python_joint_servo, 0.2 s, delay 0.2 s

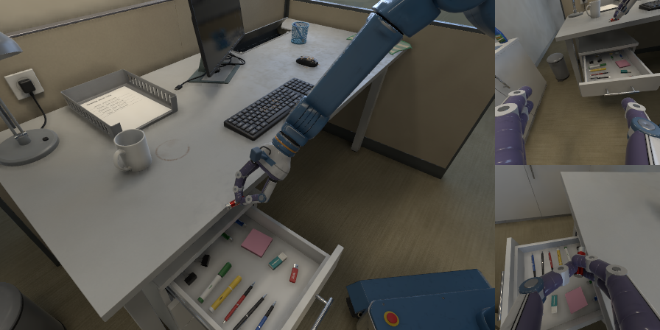R joints 124 10 90 -73 16 123, 715 -224 795, 62 25 -74, 52 -84 15, 0, tips 0 -8 144, 12 0 143, -12 14 147. L joints 135 59 126 -65 27 48, 523 236 799, 69 -53 -49, -69 -68 -24, 126, tips 0 75 145, 12 -74 147, -12 -74 147. Torso joints 614. Camera 740 207 1294, -6 -73 -68, -100 9 0
right.servo_j([2.158, 0.166, 1.574, -1.275, 0.286, 2.139])
right.gripper.move(0.000)
right.move_thumb(0.000, -0.008, 0.144)
right.move_index(0.012, 0.000, 0.143)
right.move_middle(-0.012, 0.014, 0.147)
left.servo_j([2.356, 1.021, 2.205, -1.126, 0.479, 0.845])
left.gripper.move(0.126)
left.move_thumb(0.000, 0.075, 0.145)
left.move_index(0.012, -0.074, 0.147)
left.move_middle(-0.012, -0.074, 0.147)
torso.move(0.614)

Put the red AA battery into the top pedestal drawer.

right.servo_j([2.011, 0.019, 1.562, -0.879, 0.291, 1.851])
right.move_thumb(0.000, -0.005, 0.143)
right.move_index(0.012, 0.002, 0.144)
right.move_middle(-0.012, 0.005, 0.144)
left.servo_j([2.356, 1.020, 2.206, -1.126, 0.478, 0.846])
